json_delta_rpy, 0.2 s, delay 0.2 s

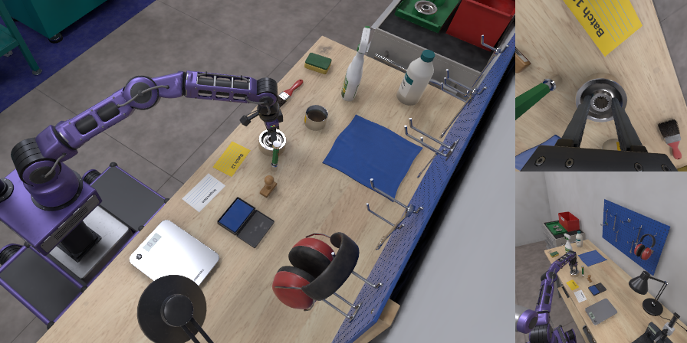R 577 -448 40, 11 -9 -99, 63 78 0, 38. Camera -181 -866 1174, 46 28 -84, 57 -82 3

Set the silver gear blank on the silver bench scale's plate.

{"arm": {"position": {"x": -25.9, "y": 6.7, "z": 17.1}, "rotation": {"roll": -0.2, "pitch": -0.2, "yaw": -2.1}, "grip": 0.35}}
